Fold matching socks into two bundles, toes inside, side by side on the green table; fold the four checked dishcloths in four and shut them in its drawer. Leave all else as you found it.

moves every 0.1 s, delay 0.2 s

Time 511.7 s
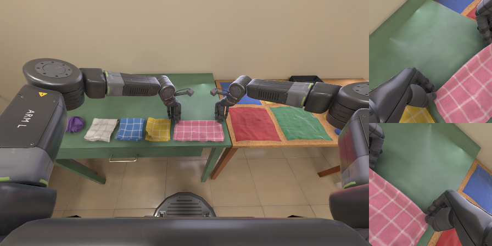C552 R545633360494590456484542589000t514539624i518552626m503551625r487548622l472550609e603553304 L491633360506590457485458411000t515462625i522450625m504452625r487452622l472450609e424547317 E500552

R499499506t500488502i501511500m500511501 L500499506t501510500i500491498m500487500l501490500
R499498507t500492501i500506499m500505500r500506500l501505499 L500498507500499499500i500491499m500492500r500494500l501495499
R499498507t500498500i500501499 L500498507t500502500i500496500m500496500
R499497508i500499500 L499497508i500498501m500500501
R499497507 L500497507
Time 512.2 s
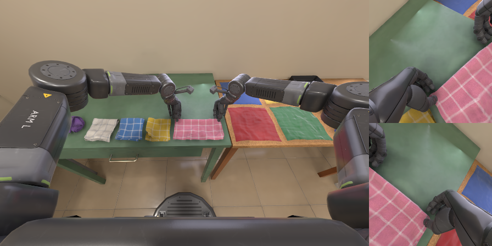C552 R545633364494590456484542589019t515530625i521564625m504564625r487563622l472565609e600554306 L491633364507590456485458411019t515470624i521436625m504436625r487437622l472435609e425549317 E500552

R499497507 L500497507
R499498506 L499498506
R499498505 L499498505
R500498503 L499498503
Le503498501
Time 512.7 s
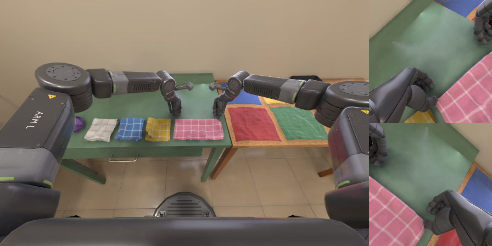C552 R545632367494590456484542589018t515530624i521563626m504564625r487564622l472566609e598554307 L491632367507590456485458411018t515470624i521436625m504437626r487436622l472434609e427550317 E500552

R499498499e498498502
hold
hold
hold
hold
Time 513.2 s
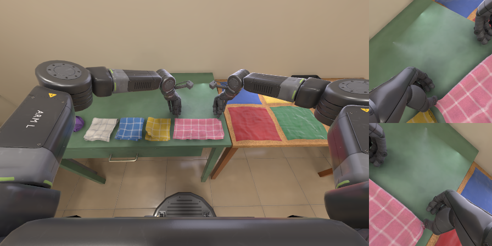C552 R545631368494590456484542589018t515530624i521563626m504564625r487564622l472566609e597553307 L491631368507590457485458411018t515470624i521436625m504437626r487436622l472434609e428549317 E500552

R501492501503500500500 L501492501503503501500t500503500i500498500m500497500r500497500l500497500
R504485502506500499500 L502485502507506501500t500508500i500492500m500492500r500492500l500492500
R506481503508499499500 L504480502508507501500t500513500i500487500m500487500r501490500l500488500
R506481501508499499500 L503482501508508501500t500513500i500487500m500487500r500489500l500487500
R505482500508499500500 L505484500507509500500r500491500l500493500
R506483498507499500500 L505487498506510499500l500496500
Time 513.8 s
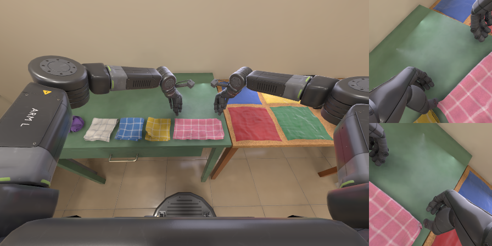C552 R546627369495593464484535592018t515530624i521563626m504564625r487564622l472566609e601550305 L492626369503593464479465409038t515479624i521426625m504426626r488427622l472424609e427544317 E500552

R507485496506499500500 L506487496506512499500
R508484496506499500500 L508488493506513499500
R509484495506499500500 L510489491505514499500e498494499
R509484494506499500500e513491488 L512489490504515499500e498495499
R510486493506499499500 L513489489504516499500e499495499
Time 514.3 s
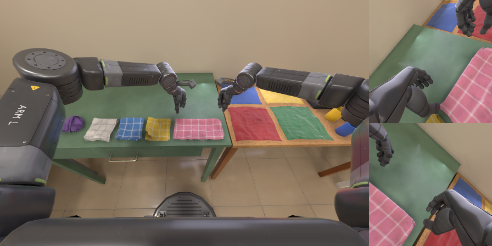C552 R550619369496597475482524595018t515530624i521563626m504564625r487564622l472566609e609546299 L495620368498597474460476412050t515486624i521421625m504420626r487420622l472418609e425541316 E500552

R510486493506499499500 L514490487504516498500
R510488493505499500500 L515492487504516498500
R510488493505499500500 L514493486504517498500
R510489492506499500500 L513496487504517499500
R509491492506499500500 L512497487504517499500
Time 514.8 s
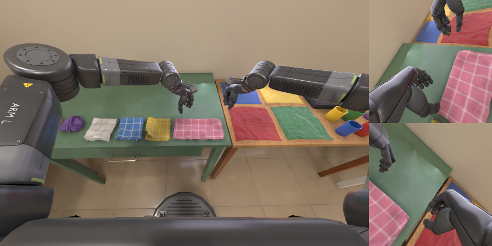C552 R556612367496599485481514597018t515530624i521563626m504564625r487564622l472566609e616543293 L502615363494598483436483425050t515486624i521421625m504420626r487420622l472418609e424540316 E500552

R507492492505498500500 L511498487503516498500
R506493492505498500500 L509499487503516498500
R506493492506499500500 L508500488503516497500
R506493492506499500500 L508501488503516497500e498508500
R506493491505499500500 L508502488503516497500e501508501
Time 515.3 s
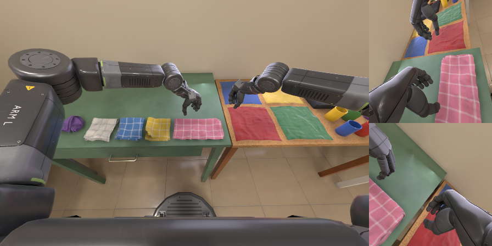C552 R561608363496600496478503598018t515530624i521563626m504564625r487564622l472566609e622543285 L509615357493599492415490449050t515486624i521421625m504420626r487420622l472418609e423543316 E500552

R506494490505499500500 L508503487502516498500
R505495490505499500500 L507504487502515498500
R504495491505499500500 L506503488502514497500
R503495491505499500500 L506504488501514497500
R503497491504499500500 L505504489501513497500
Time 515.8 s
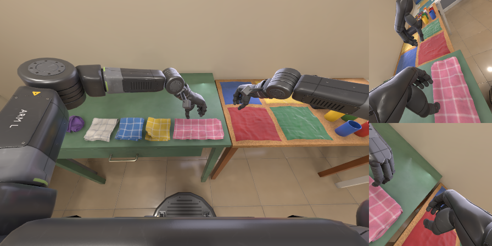C552 R564606360496600504476495597018t515530624i521563626m504564625r487564622l472566609e626544278 L513617352495600497405494471050t515486624i521421625m504420626r487420622l472418609e423548316 E500552

R503498491504499500500 L505506489501513498500
R502498492503499500500 L504505490501512498500
R502498492503499500500 L503506490501511498500
R501498493503499500500 L503505492501509498500
L501503495
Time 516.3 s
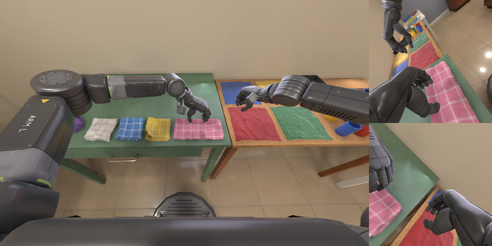C552 R566605356496599512475488596018t515530624i521563626m504564625r487564622l472566609e629546272 L516620346499600500400499495050t515486624i521421625m504420626r487420622l472418609e423555316 E500552

L500500497500502499500
R499499499
hold
hold
hold
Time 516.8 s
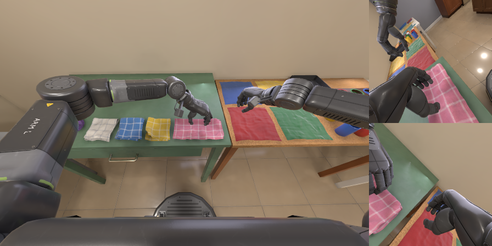C552 R566605355496599513474486596018t515530624i521563626m504564625r487564622l472566609e630546271 L517621345501600501400501500050t515486624i521421625m504420626r487420622l472418609e423557316 E500552

hold
R499499498
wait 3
L499505500
L499511501500500501500
L500515502e506506501
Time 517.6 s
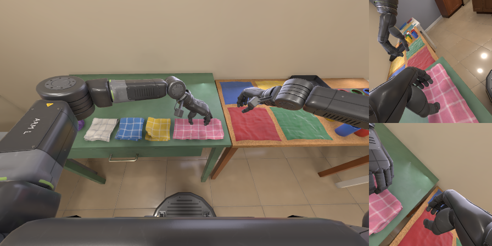C552 R566605355496599513474486596018t515530624i521563626m504564625r487564622l472566609e630546271 L517622346501600501400501500050t515486624i521421625m504420626r487420622l472418609e423557316 E500552

L500515503e507508501
L499515502e504507500
L499513501500500500500
L499508501
hold
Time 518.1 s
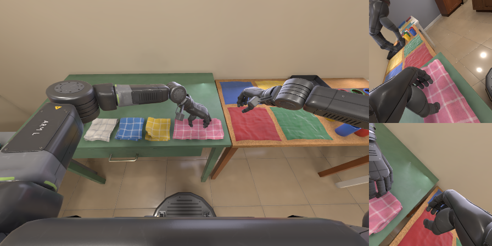C552 R566605355496599513474486596018t515530624i521563626m504564625r487564622l472566609e630546271 L517630347500600500400500500050t515486624i521421625m504420626r487420622l472418609e426561316 E500552

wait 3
L499499499
L499503499
L499508499
L499511498
L499510499
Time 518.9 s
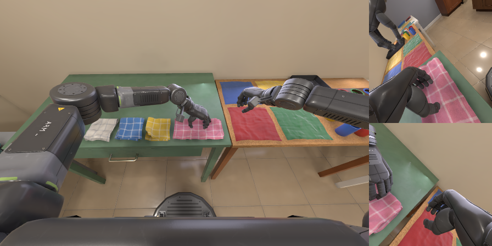C552 R566605355496599513474486596018t515530624i521563626m504564625r487564622l472566609e630546271 L517632347499600500400499500050t515486624i521421625m504420626r487420622l472418609e426563316 E500552

L499507499
L499506499
L498505499
L498504499
L498503499i500498500
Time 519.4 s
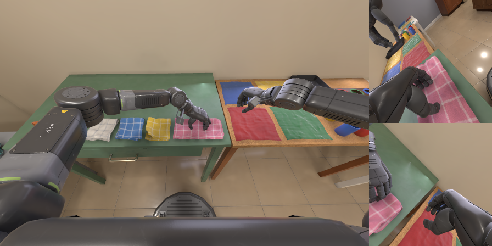C552 R566605355496599513474486596018t515530624i521563626m504564625r487564622l472566609e630546272 L517634348500600501400500500050t515486624i521422625m504421625r487420622l472418609e427564317 E500552

hold
Lt501499500
hold
Lm500498501
Li500498501
hold
Lt500495500i500504500m500504500r500505500l500505500
Li500505500m500505500
Lt500495500i500505500m500505500r500505500l500505500
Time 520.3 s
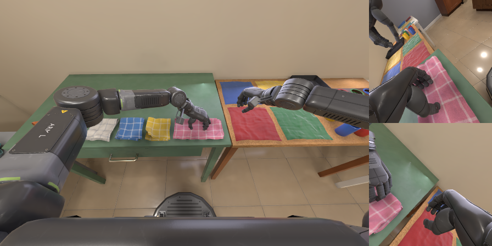C552 R566605355496599513474486596018t515530624i521563626m504564625r487564622l472566609e630546271 L517634347500600501400500500048t515485624i521422626m504421625r487421622l472419609e427564316 E500552

L498503499t500496500i500505500m500505500r500505500l500505500
Lt500496500i500506500m500505500r500505500l500505500
Lt500496500m500505500r500505500l500505500
Lt500496500i500506500m500505500r500505500l500505500
Lt500495500i500506500m500505500r500505500l500505500
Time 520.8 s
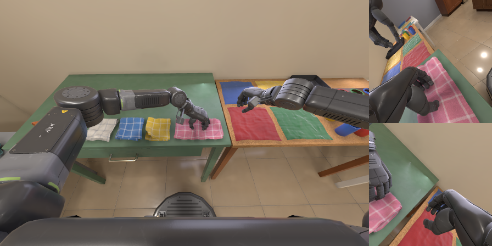C552 R566605355496599513474486596018t515530624i521563626m504564625r487564622l472566609e630546271 L517634347500600500400500500036t515480624i521427626m504429625r487430622l472428609e427564316 E500552

Lt500495500i500506500m500505500r500505500l501505500
Lt500495500i500506500m500505500r500505500l501505500
Lt500495500i500506500m500505500r500505500l500505500
Lt500494500i500507500m500505500r500505500l500505500
Lt500494500i500507500m500505500r500505500l500505500
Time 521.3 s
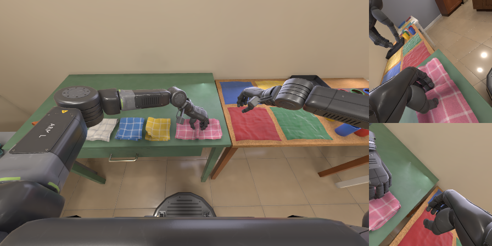C552 R566605355496599513474486596018t515530624i521563626m504564625r487564622l472566609e630546271 L517634347500600500400500500022t515473625i521435626m504437625r487439622l472437609e427564316 E500552

Lt500494500i500507500m500505500r500506500l500505500
L497503499t500494500i500508499m500505500r500506500l500505500
Lt500494500i500508499m500505500r500506500l500505500
Lt500494499i500508499m500505499r500506500l500505500
Lt500493500i500506500m500505500r500506500l500505500
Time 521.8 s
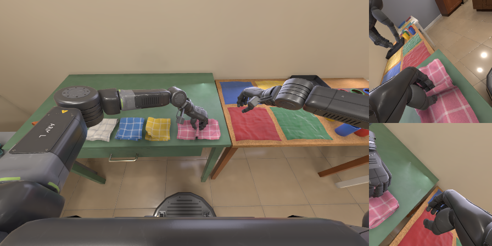C552 R566605355496599513474486596018t515530624i521563626m504564625r487564622l472566609e630546271 L517634347500600500400500500006t515466625i521444626m504444625r487447622l472444609e427564316 E500552

Lt500493499i500506499m500505500l500506500
Lt500493499i500507498m500505500r500503499
Lt500497499m500506499
Lt501484495i499509497m500504498
Lt503472489i498514494m501506496
